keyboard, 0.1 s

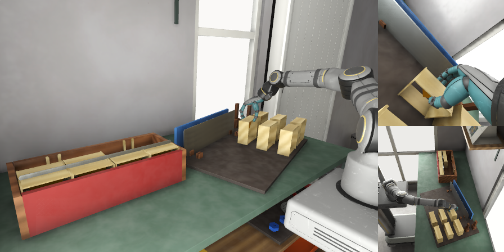R 282 302 1106, -1 100 1, -81 -1 58, 38, tips 13 14 104, 20 65 105, 6 65 105. Base. Camera 428, 1 30 95, 100 -2 0

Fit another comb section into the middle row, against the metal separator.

> a1 r20 s1 x14
